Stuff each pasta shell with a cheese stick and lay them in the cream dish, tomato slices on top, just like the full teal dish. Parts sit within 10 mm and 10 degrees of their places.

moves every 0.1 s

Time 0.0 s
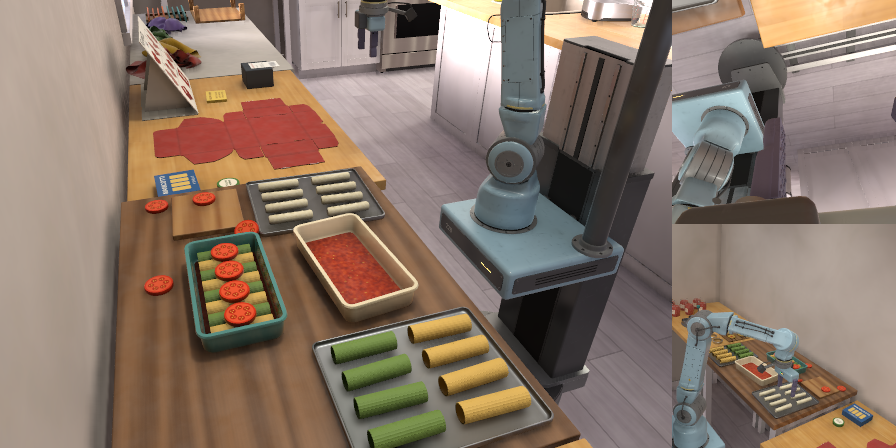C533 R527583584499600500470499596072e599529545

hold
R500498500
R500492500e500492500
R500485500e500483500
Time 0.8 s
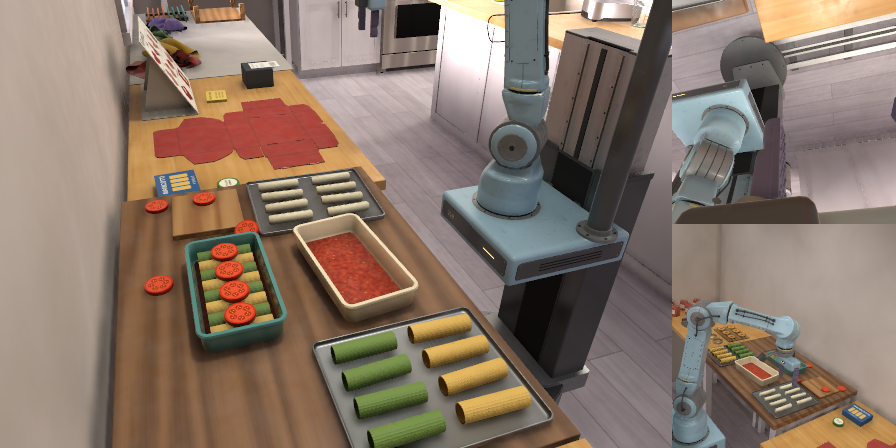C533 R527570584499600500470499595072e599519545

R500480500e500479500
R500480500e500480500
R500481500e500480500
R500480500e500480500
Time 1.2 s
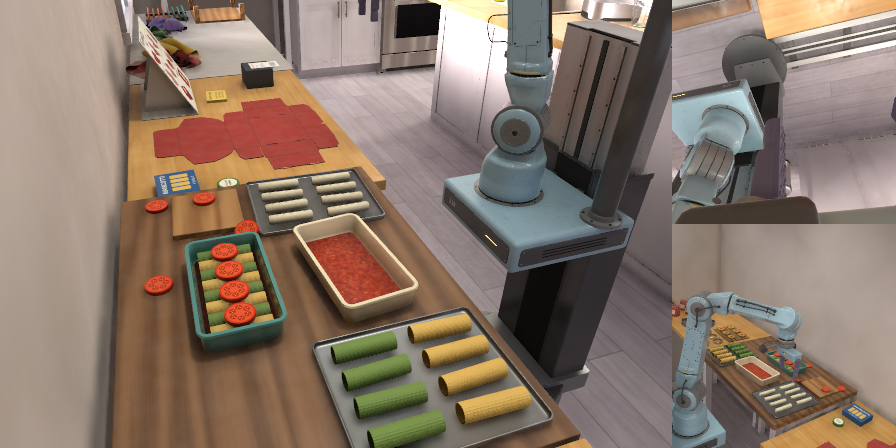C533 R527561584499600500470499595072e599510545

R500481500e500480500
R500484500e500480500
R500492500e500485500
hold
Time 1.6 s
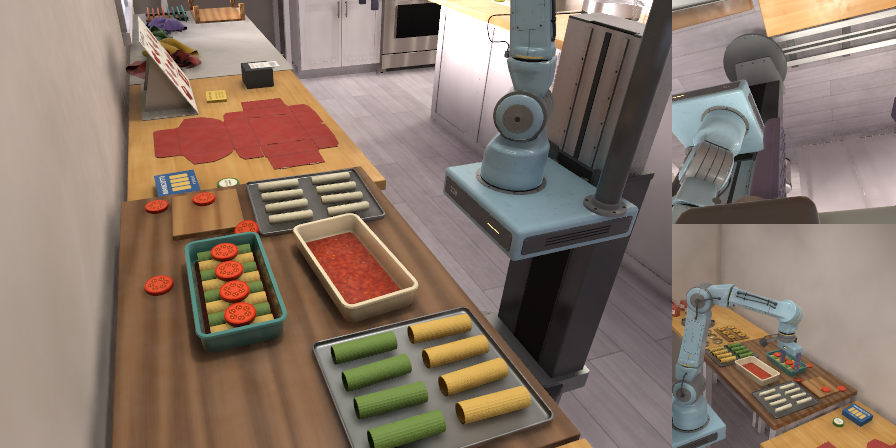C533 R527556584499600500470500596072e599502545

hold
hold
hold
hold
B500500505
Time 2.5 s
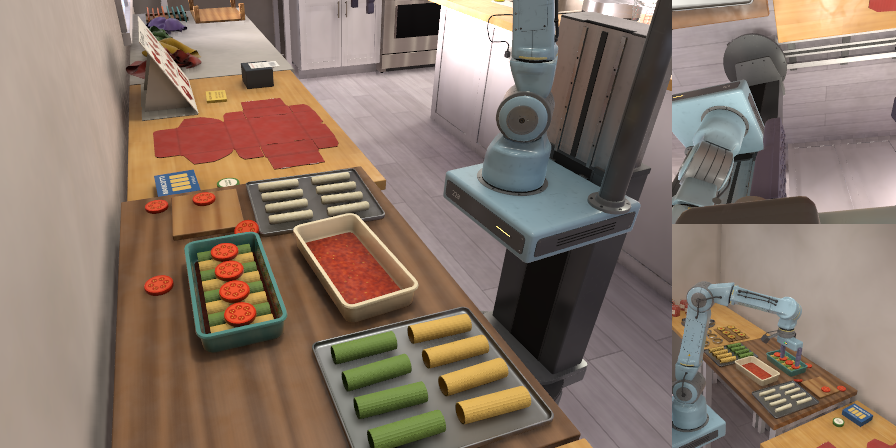C533 R523556574499600500461499592072e599502542

B500500564
B500500562
B500500556
B500500542
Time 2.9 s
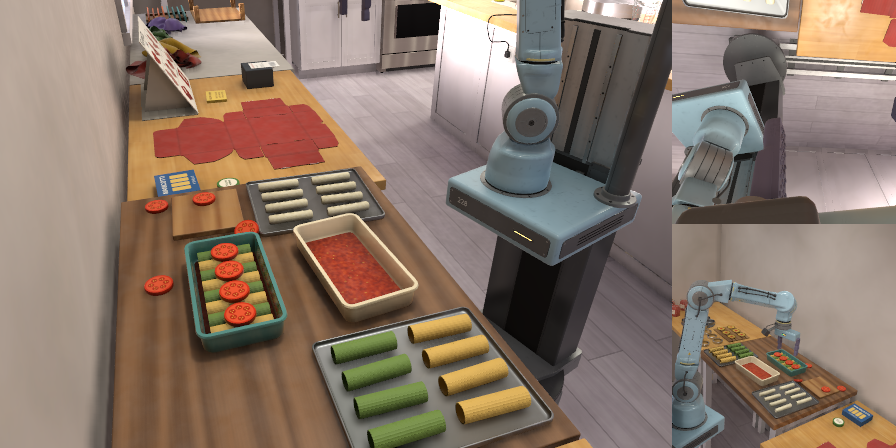C533 R519556553499600500443499582072e599502538

B500500528
hold
hold
R500501499500500500468 B500500500
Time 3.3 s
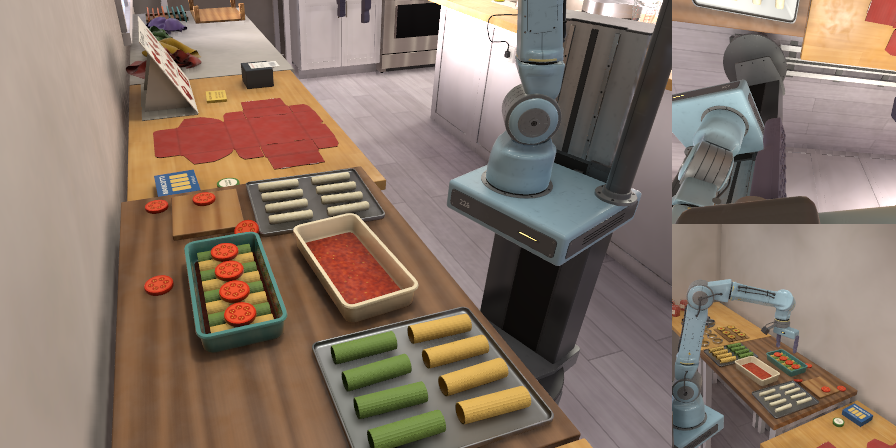C533 R519556549499600500441499580072e600502536

R500503492
R501507484500501500500
R502513472500502500500
R502517462500503500500
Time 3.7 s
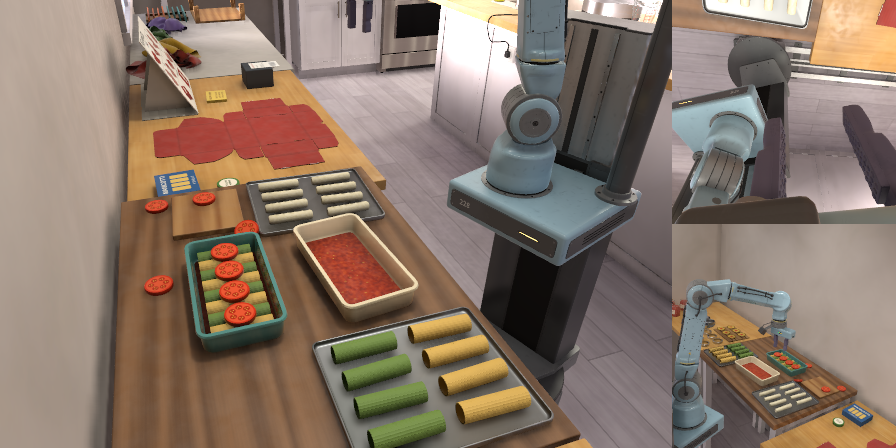C533 R519560540499600500442499582040e600502535

R502519456500503500500
R503521454500503500500
R503522453500503500500
R502521453500503500500
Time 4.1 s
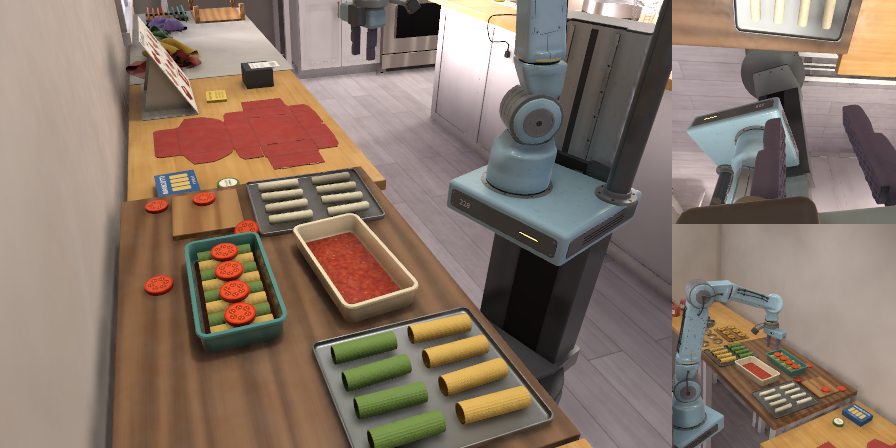C533 R520570519500600500446499584040e600502533

R502521453500503500500
R503522453500503500500
R503522453500503500500
R503522453500503500500
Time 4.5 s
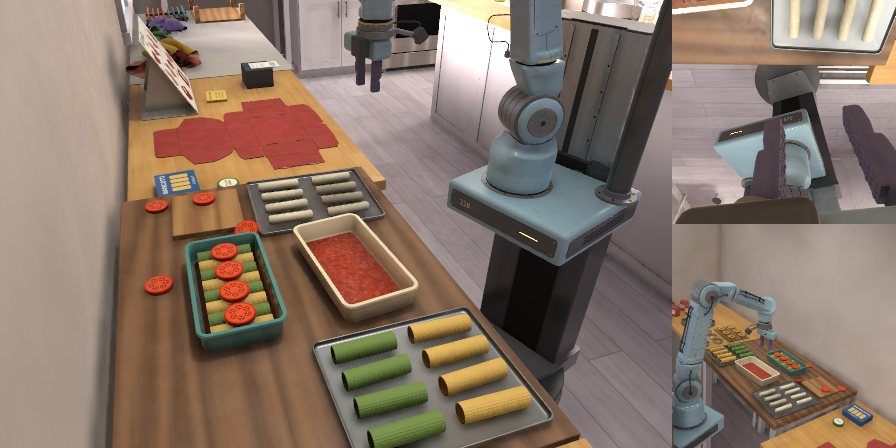C533 R521579499500600501450499587040e594503529

R503521453500503500500
R502521453500503500500
R502521453500503500500
R502522453499503500500
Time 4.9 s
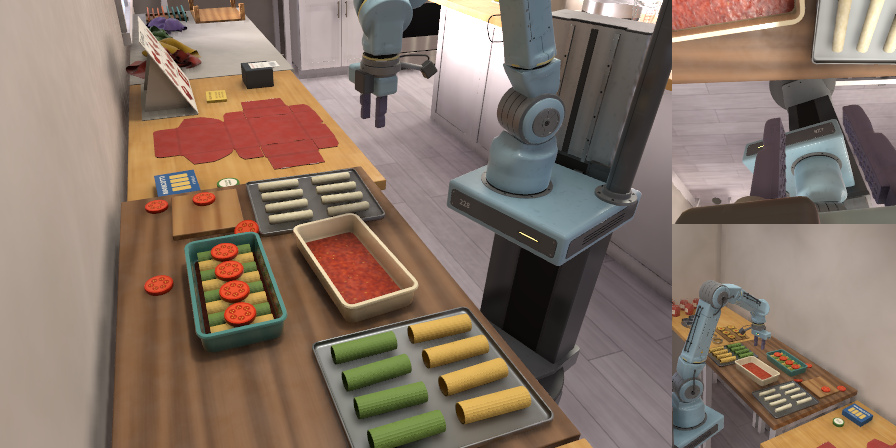C533 R522589477500600501454499589040e585506523

R502521453499503500500
R503522453500503500500
R503522453500503500500
R502521454500503501500
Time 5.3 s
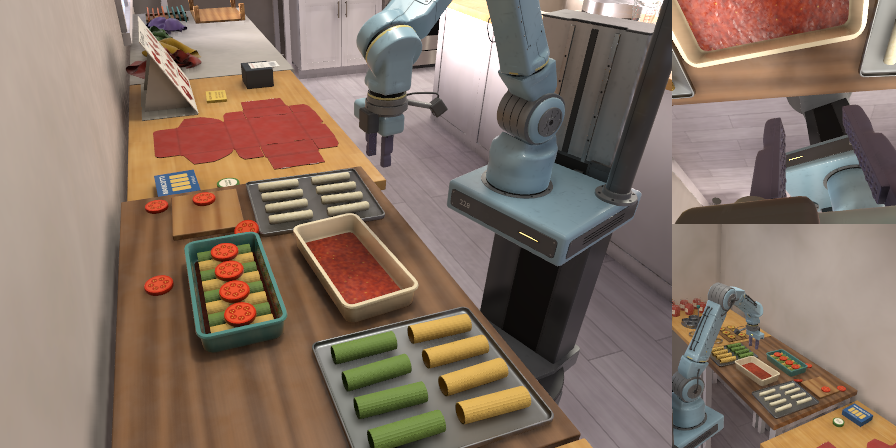C533 R524598457500600501458499591040e575511512

R502521453500503501500
R503521453499503500500
R502521454499503500500
R502522454500503500500e483523468
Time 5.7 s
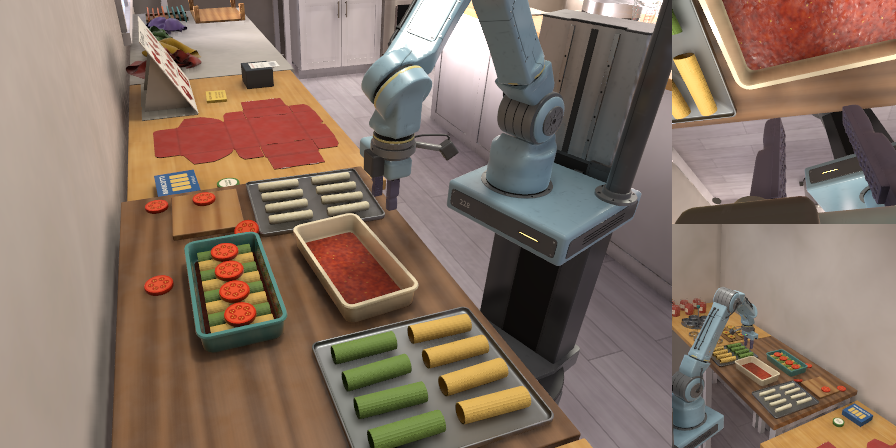C533 R525607438500600500462500593040e567519498

R502522453500503500500
R502522453500503500500
R503521453499503500500
R502521454499503500500
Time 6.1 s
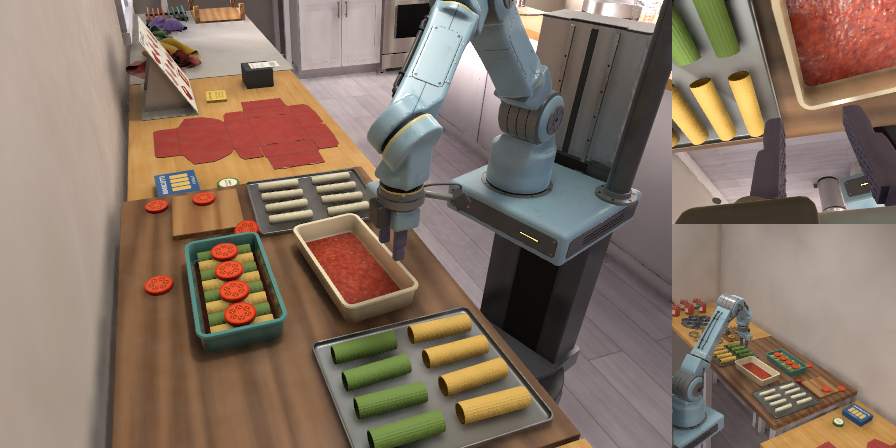C533 R526617415500600500467500594040e562532482

R502520457500503500500
R502519458500503501500
R502514469
R501509481499501500500
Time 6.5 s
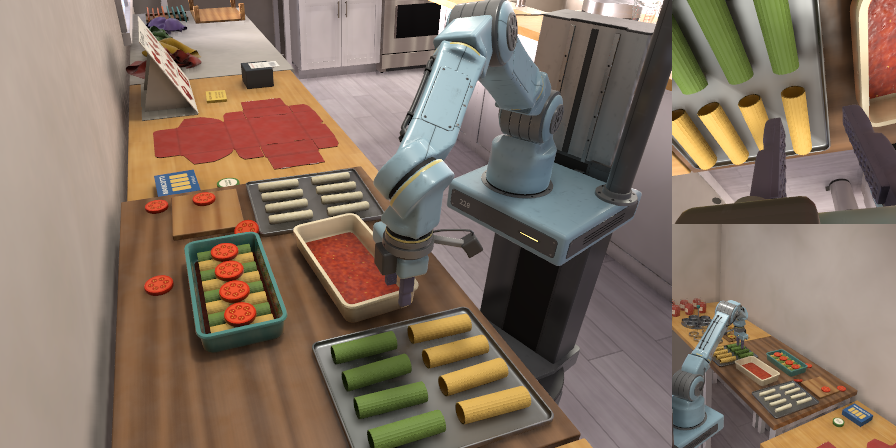C533 R527625399500600501470499595040e561545468

R500504491
R500501497
hold
hold
R496507499
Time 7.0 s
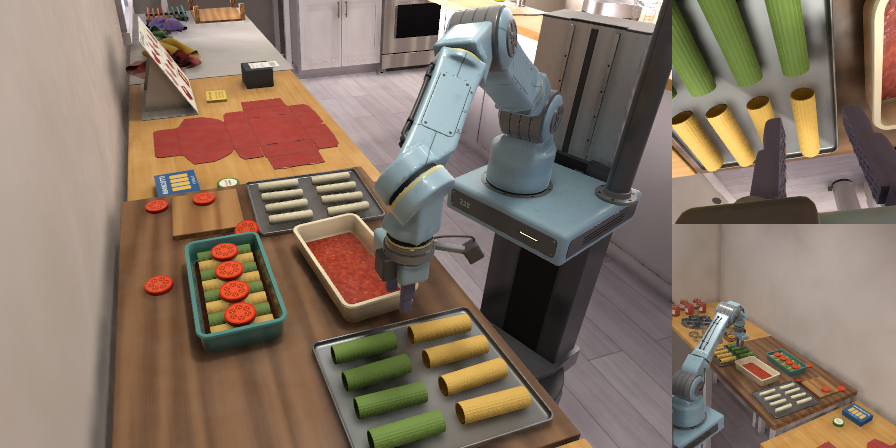C533 R527625397500600500471500596040e561547467

R492515497
R488524495
R486529494
R489528495
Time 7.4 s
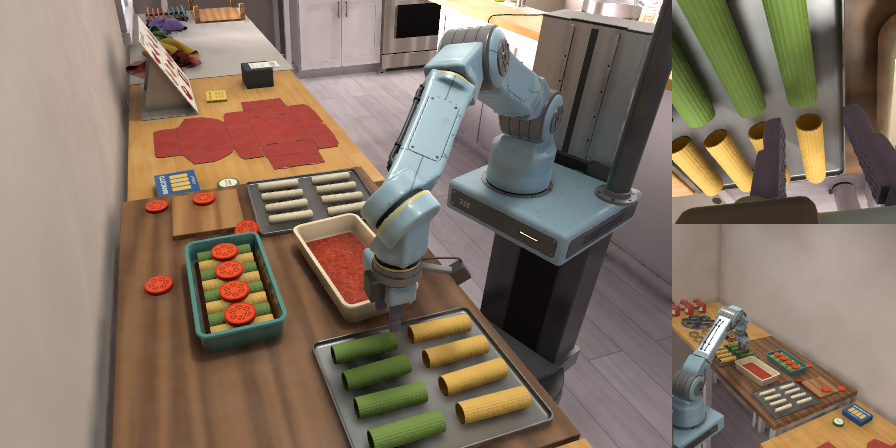C533 R522635395500600500471500596040e557555463

R493526498
R497522500
R499518501
R500510501
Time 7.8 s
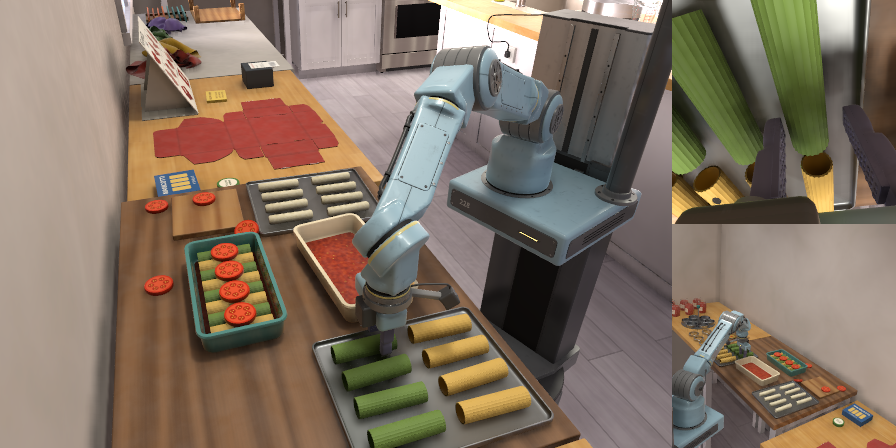C533 R520644395500600500471500596040e555561461

hold
hold
R500500500500500500490
hold
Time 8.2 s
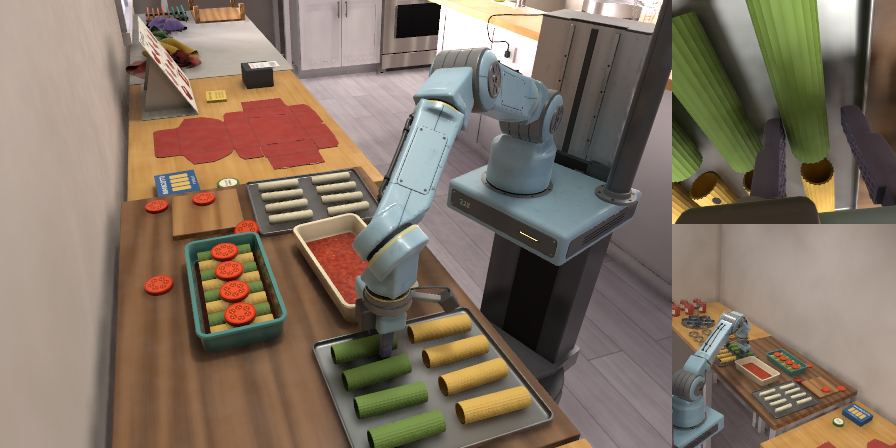C533 R520646395500600500471500596034e555561461

hold
hold
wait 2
R500500500500500500497
hold
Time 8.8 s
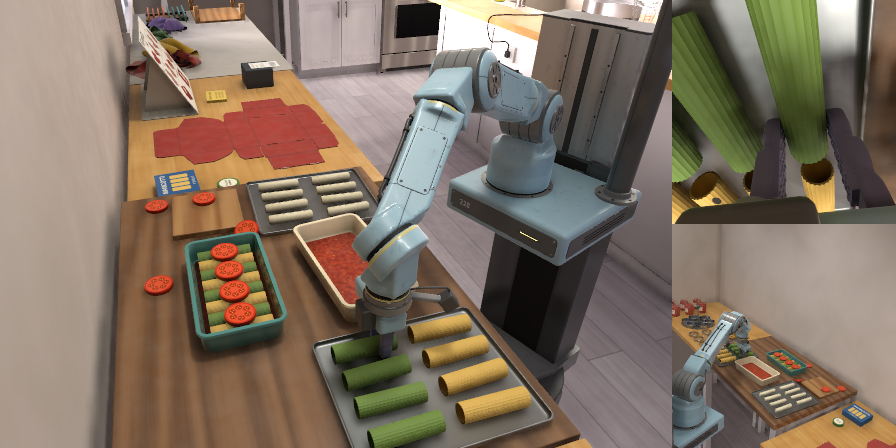C533 R520646395500600500471500596028e555561461

hold
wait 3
R500491500
R501480501
R503471508
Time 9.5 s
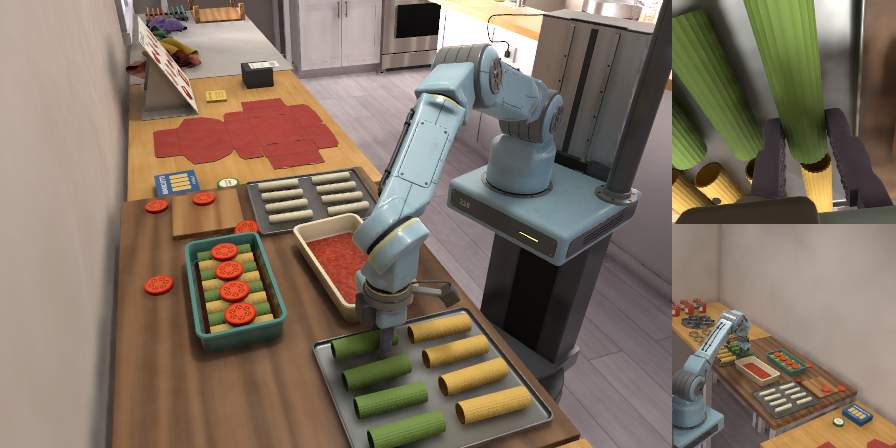C533 R520643395500600500471500596028e556559462

R506470518501500499500e502471519
R510479533
R514491544501501498500
R517497551
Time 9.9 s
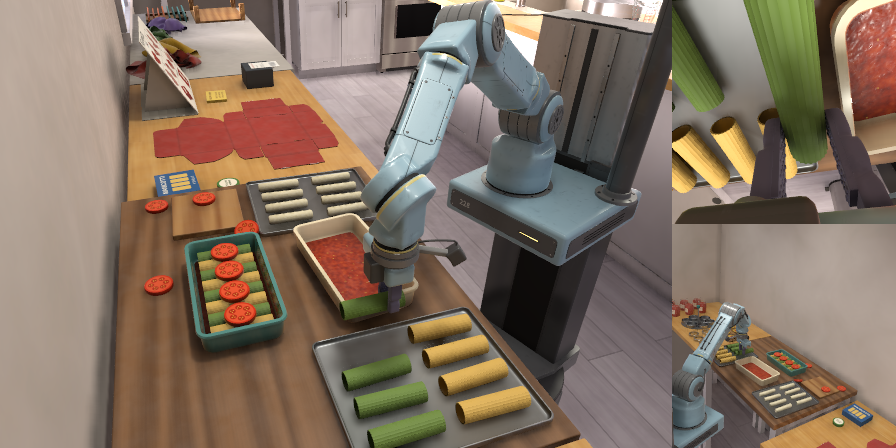C533 R524633406501600501471500596028e557544473

R517498552500500498500
R517497553501500497500
R517497552501500497500
R517498552501500498500
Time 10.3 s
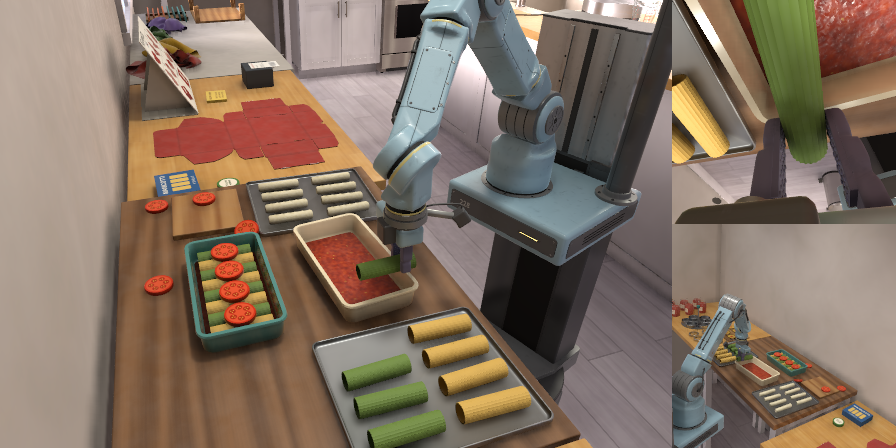C533 R532632432505600501471500596028e560530487

R517498553501500498500
R517498552501500497500
R517498551501501497500
R517498553
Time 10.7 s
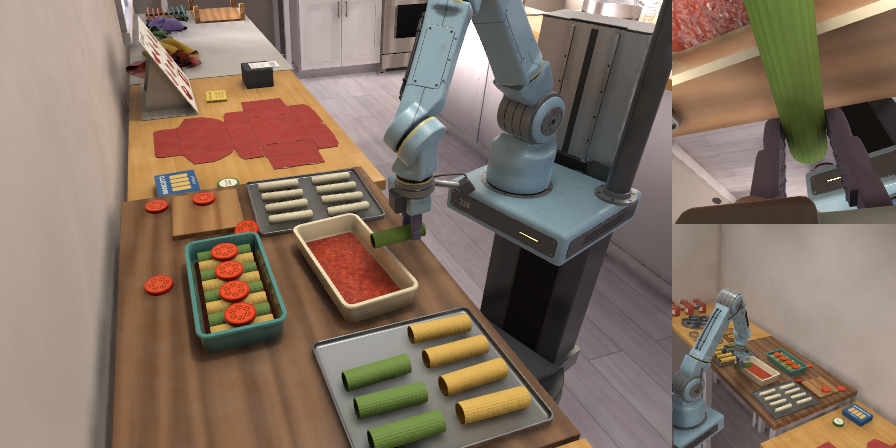C533 R540631455508600502472500596028e565520501

R517499553501500498500
R517502551501500497500
R517504552e508489527
R516505550501500498500e507491525
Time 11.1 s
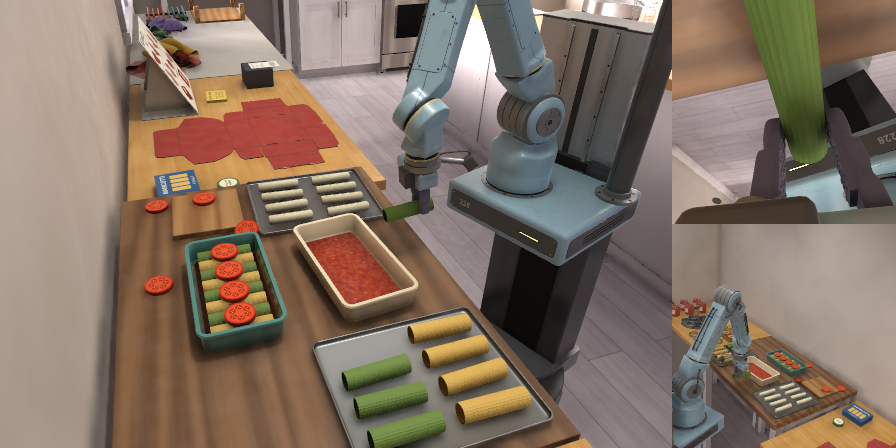C533 R547632478511599503472500596028e569513513

R515507546501500498500e505494520
R512507535501500498500
R508505524
R503502512
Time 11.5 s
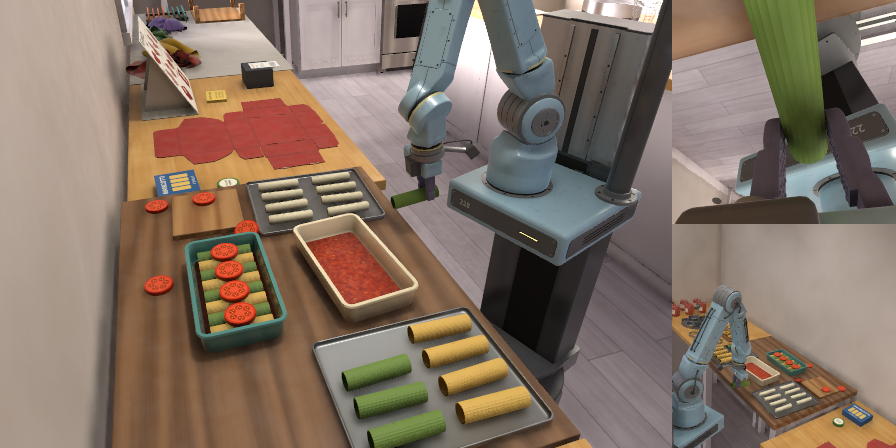C533 R552634494513599503472500596028e571511520

R501501504
hold
hold
hold
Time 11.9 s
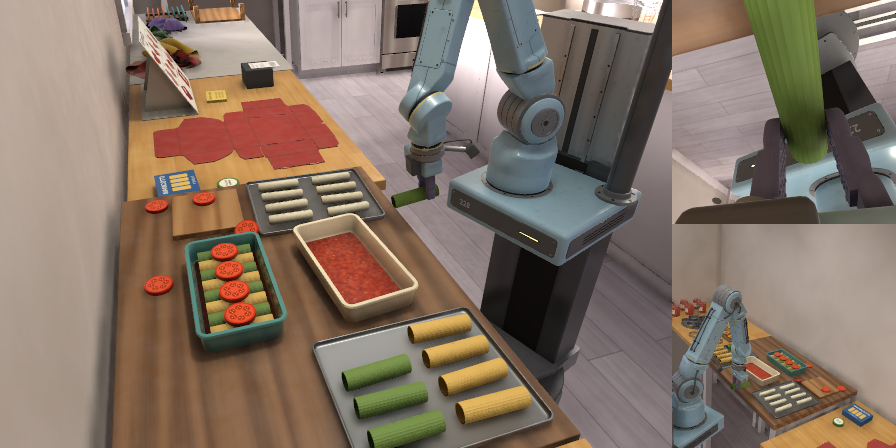C533 R553635495513599504472500596028e571511520

R495498506501500496500
R489496514502500491500
R481494522504500486500
R477493526505499483500
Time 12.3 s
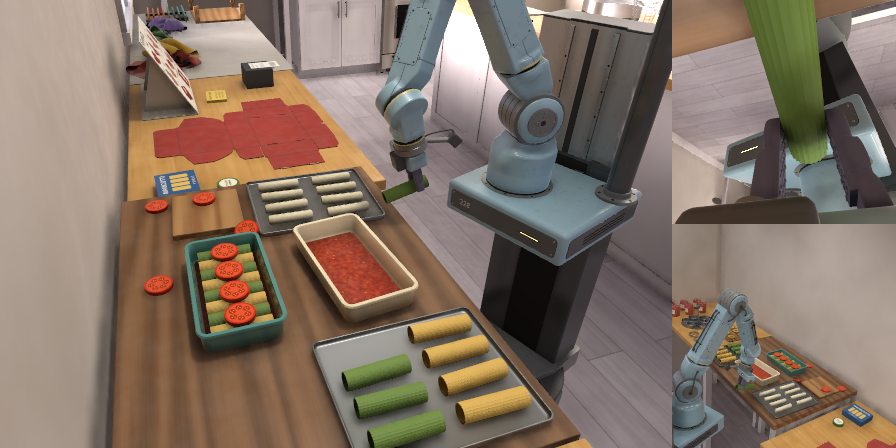C533 R547633503529595508472500596028e566513524

R478496522505499482500
R481500516505500483500
R485505507505500485500
R487507500504500488500
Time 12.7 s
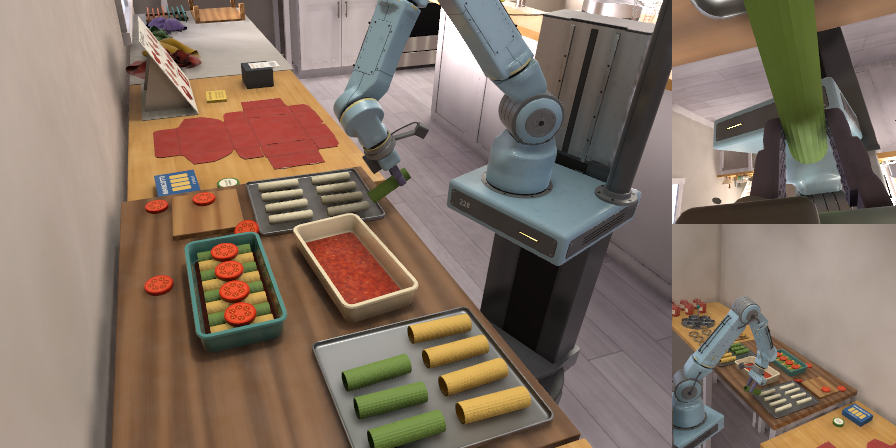C533 R539633508551585515472500596028e552521527

R483506495502500493500
R477504493
R476502492
R477502493500500500500
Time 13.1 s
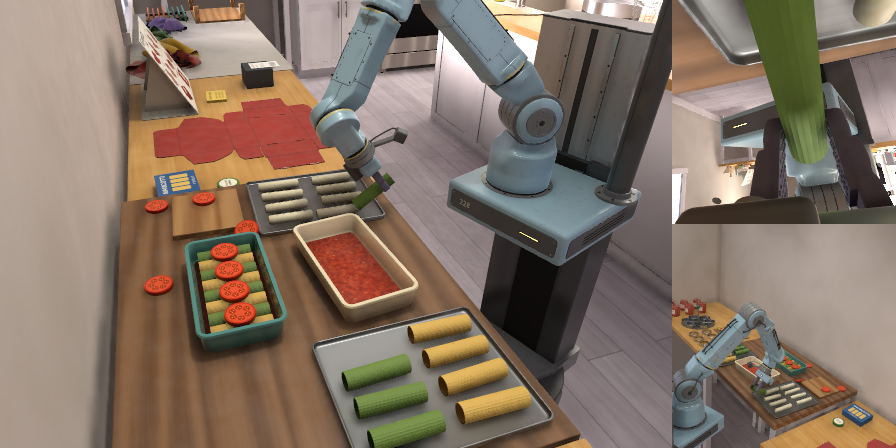C533 R530635506554582516472500596028e544528525

R480503495
R484504496
R489503496500500501500
R493504498499500503500
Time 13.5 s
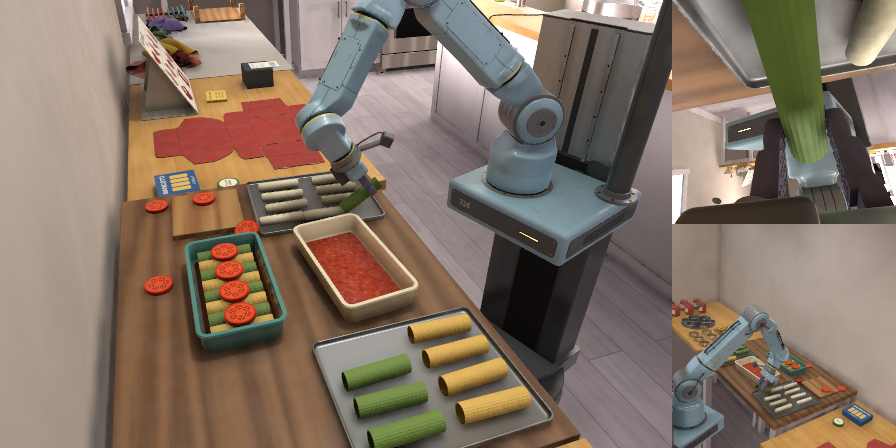C533 R523636503554583516472500596028e541532524

R498506500498500508500
R502508501496500513500
R502509500495500516500e514487507
R499510500496500516500
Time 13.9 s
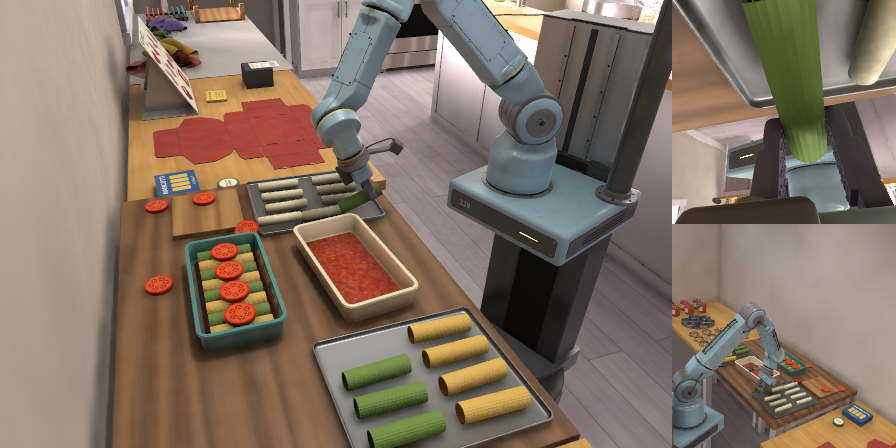C533 R523640504536593511472500596028e545528525

R497508499496500514500
R496506498497500510500
R497503499498500506500
hold
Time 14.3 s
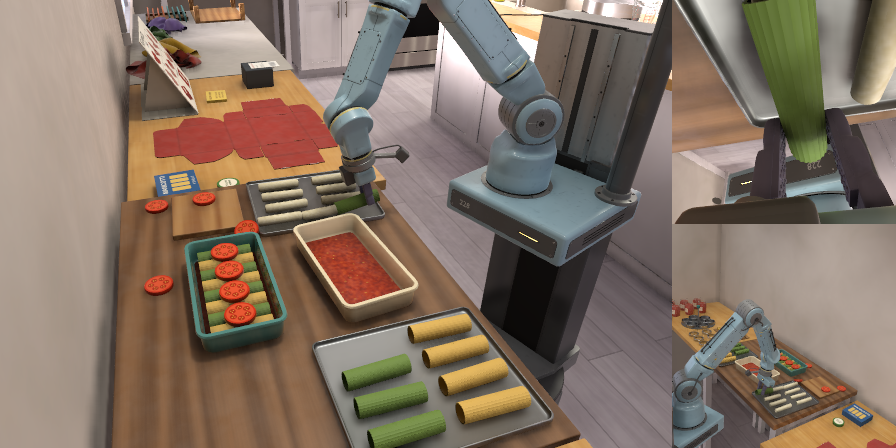C533 R522642503524597507471500596028e548526526

hold
hold
R493502498500500502500
R485504496499500505500
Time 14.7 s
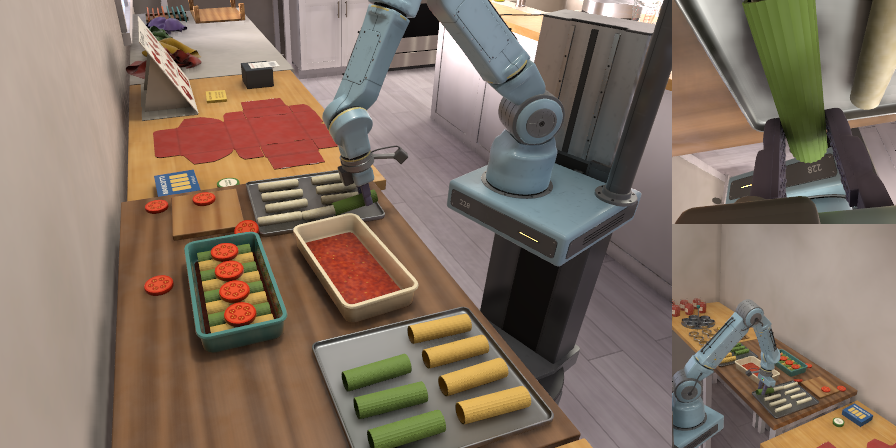C533 R520642503523597507471500596028e547526526

R478504494499500505500
R475503493499500505500
R474503493499500504500
R476502493499500503500
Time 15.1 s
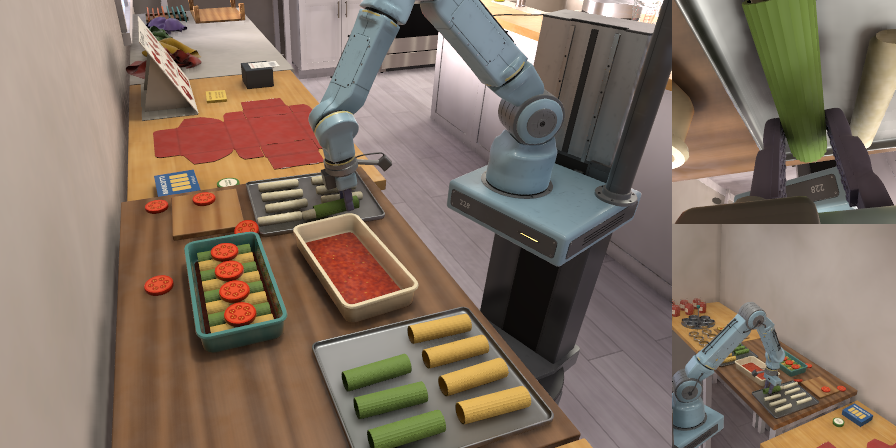C533 R509644500516599505471500596028e544529524

R480501494499500502500
R485501495
R492500498
hold
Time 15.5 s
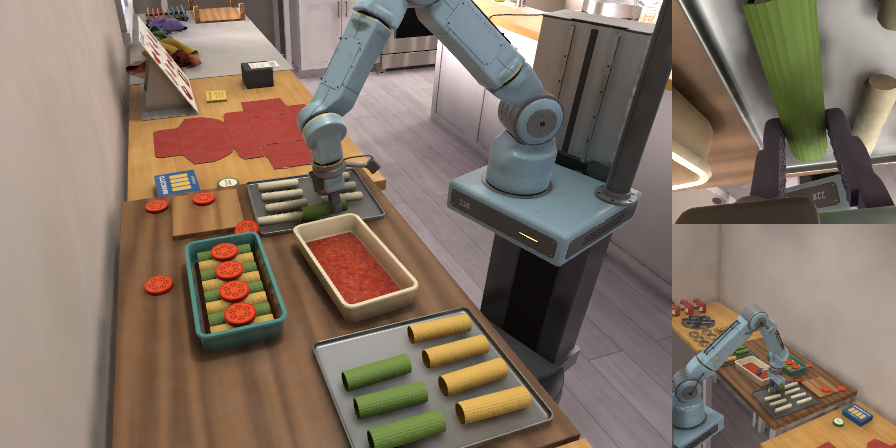C533 R503644498514599504471500596028e541532523

hold
hold
R502492500500500501500
R504482499500500502500
R504472494501499505500
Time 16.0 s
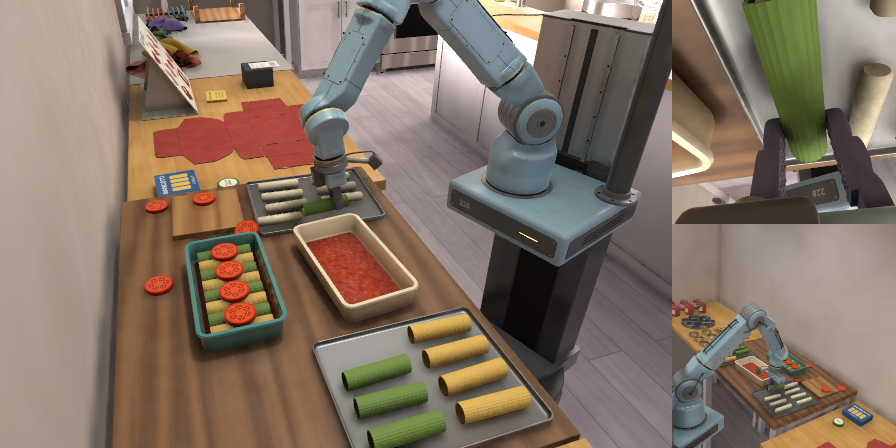C533 R504640498513599504471500596028e544529524

R504468485503498507500
R505478470509497507500
R505493459514495506500
R504501453515495505500
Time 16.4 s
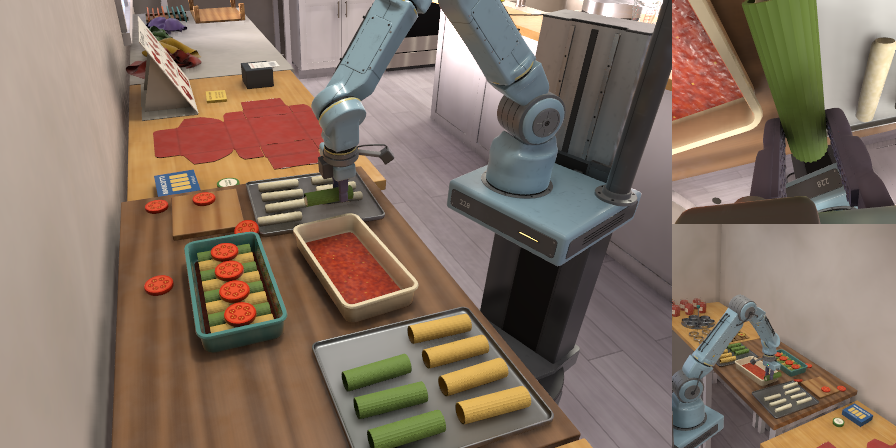C533 R506631486502599517467485593028e553524511

R505501456515495505500e503513454
R504501466512496504500
R502502476508498503500
R501501488504499502500
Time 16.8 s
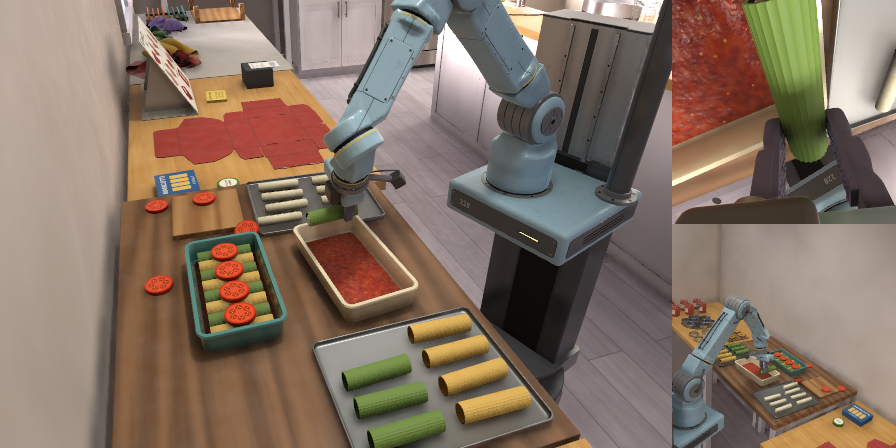C533 R508632470495594534464467587028e554529495

hold
hold
R500500500
hold
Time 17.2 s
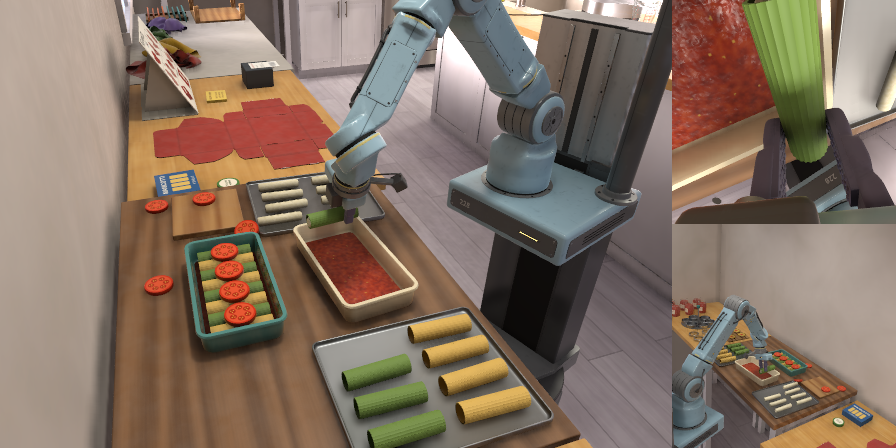C533 R508632470494594535464465587028e554530494

hold
hold
R499509501500499500500
R499519502
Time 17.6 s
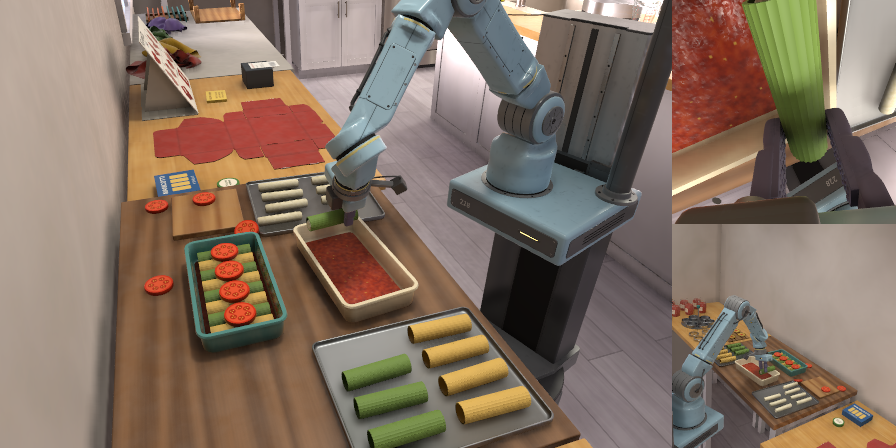C533 R508635470494594535463466586028e554530494

R499526502
R500527501499499500500
R500522500
R500515500
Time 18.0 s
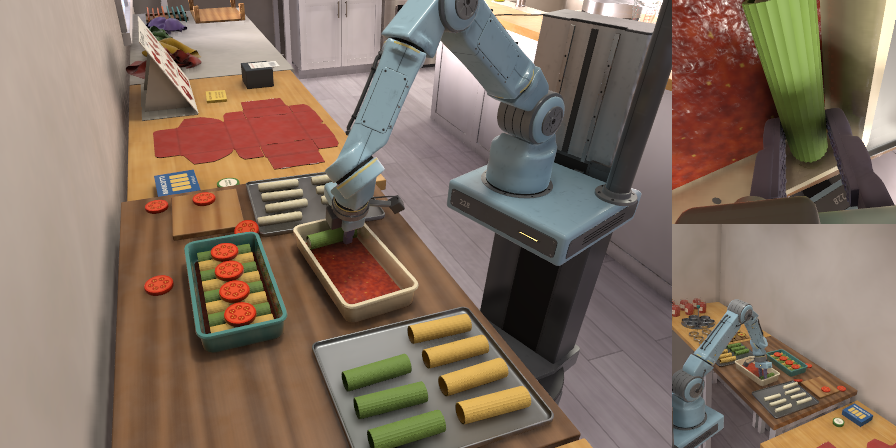C533 R508644470494594534462466586028e550536491

hold
R501502500500500500504
hold
R500500500
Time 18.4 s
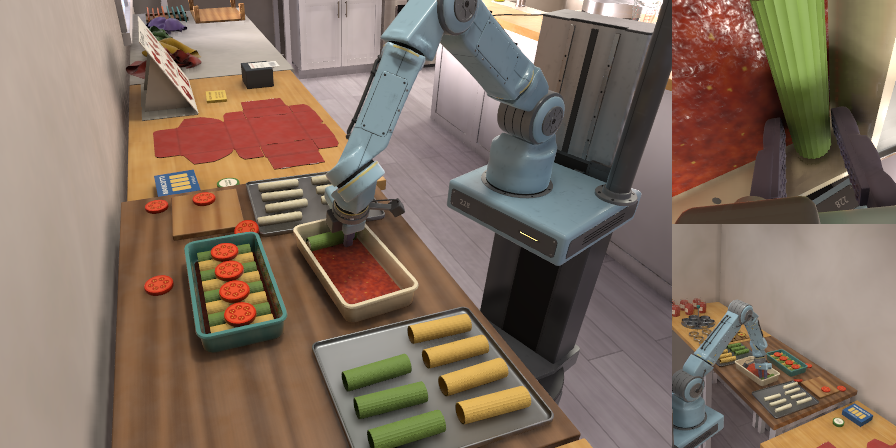C533 R508646470494594534462466586032e549537490

hold
hold
hold
hold
R500494498
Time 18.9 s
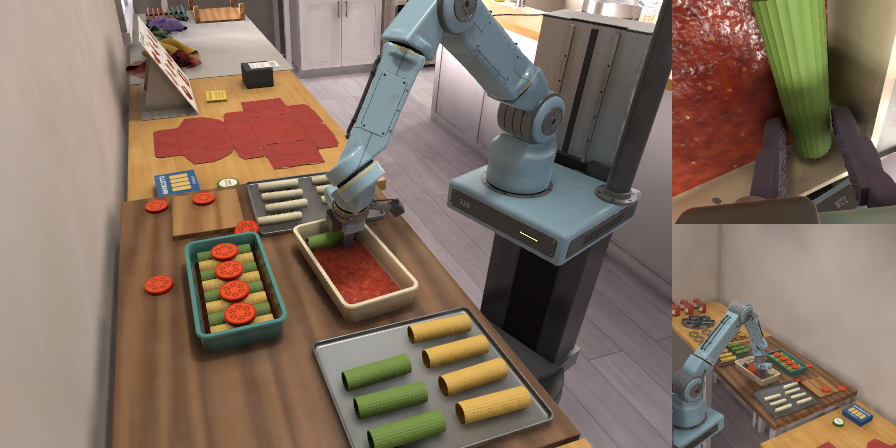C533 R508646470494594534462466586032e549537490

R500487497
R501478496
R502471495500500500508
R509470487498501500500
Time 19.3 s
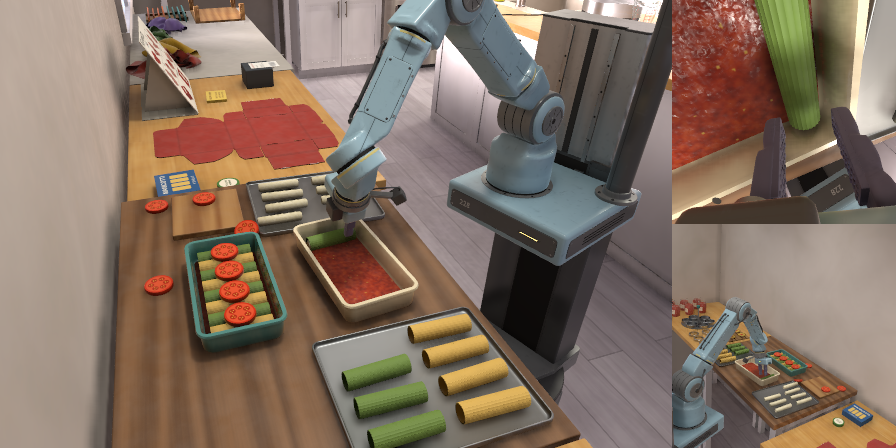C533 R508639469494594534462466586032e553532492

R516474476496502500500
R523486467495502499500
R527499461494502499500
R529504458494502499500
